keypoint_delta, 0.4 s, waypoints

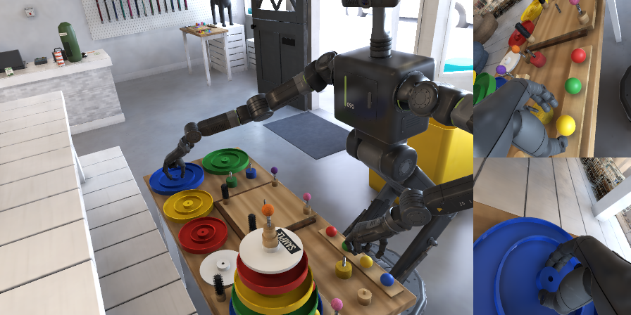R -356 822 1387, 0 100 0, -100 0 -1, 34, tips 15 22 124, 23 71 125, 6 72 125, -10 40 66, -21 39 60. L 299 783 794, 0 100 0, 90 0 -44, 47, tips 15 -16 124, 24 -77 126, 6 -78 125, -10 -40 66, -22 -39 60. Base. Camera 845, -5 48 88, 99 10 0

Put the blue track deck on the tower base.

R500491500482500500517500499t502522494i499488497m500489497r500500494l501501495 L500500500504500498496500502t500500500i500499500m500500500r500500500l500500500 B500500500
